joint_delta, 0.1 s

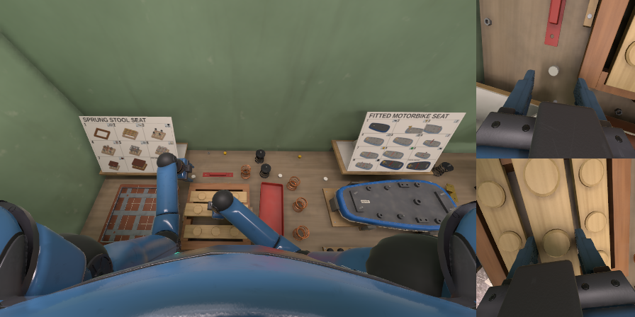R joints -51 -2 101 2 -86 -37, 326 99 103, 13 21 -97, 99 -4 12, 58. L joints 11 6 90 12 -83 -102, 520 252 89, 24 -17 -96, -97 0 -24, 62. Torso joints 783. Base. Head 0 58. Camera 99 0 914, 53 0 -85, 0 -100 0

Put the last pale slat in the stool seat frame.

R499501486500514500490 B500500500
